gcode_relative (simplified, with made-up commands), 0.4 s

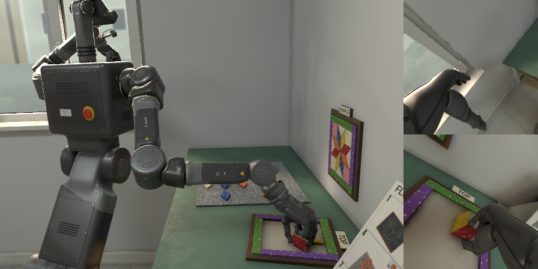R -87 -739 22, 0 -1 -100, 3 -100 1, 20, tips 15 21 124, 15 70 125, 7 44 70, -10 41 63, -21 40 57. L 386 199 478, 0 0 -100, -100 0 0, 96, tips 15 12 123, 21 -106 124, 4 -106 125, -13 -107 122, -28 -104 102. Base. Camera -929 -822 527, 89 39 -23, 39 -92 -4

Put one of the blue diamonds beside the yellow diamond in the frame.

T1 G91 G1 X2.5 Y3.5 Z14.5 A0.1 B-0.1 C1.0 S28.7
T1 M100 (thumb) -0.2 -6.3 0.1
T1 M100 (index) 0.0 7.8 0.1
